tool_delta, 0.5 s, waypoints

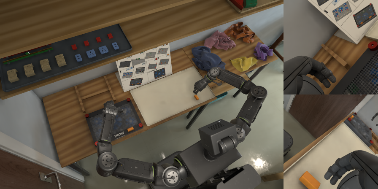R 470 1296 723, 0 100 -1, -88 0 -48, 27, tips 12 19 104, 20 59 105, 5 59 105, -8 34 56, -18 32 50. L -144 1236 543, 0 100 0, 25 0 -97, 38, tips 13 -14 104, 20 -64 105, 5 -65 105, -8 -34 56, -18 -33 50. Base. Camera 1362, 4 88 47, 100 -4 0

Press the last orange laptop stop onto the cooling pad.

R507505508500499501499t500500500i500500500m500500500r500500500l500500500 L500500500500500500499t500500500i500499500m500499500l501500499 B500500500
